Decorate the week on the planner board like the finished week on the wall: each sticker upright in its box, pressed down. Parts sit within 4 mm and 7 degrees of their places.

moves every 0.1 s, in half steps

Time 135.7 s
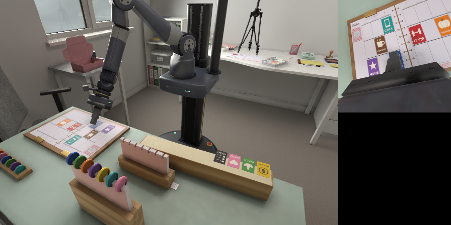C531 R406621421469577444412500548000e449497468

R497516492
R501512498
R502506501
hold
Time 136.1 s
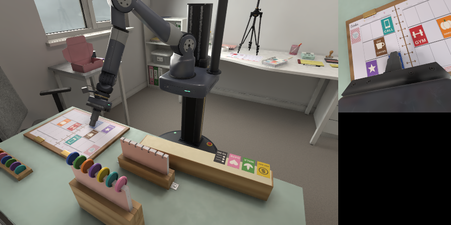C531 R405623420469577444412499548000e448498467

hold
R502492501
R504480498
R519470490503498497500
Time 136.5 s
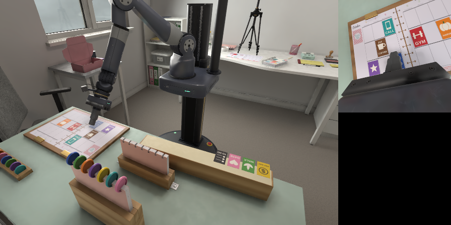C531 R406620420470578445412500548000e449497467

R540470479504496495540
R561466466507494495540
R578460456510494495540
R585460455511494496500
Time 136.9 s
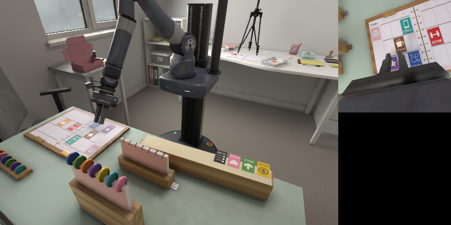C531 R420612411475582448410500544025e459488463

R585464452511496499500
R585470452509496502500
R585472452506496502500
R585472452505498504500
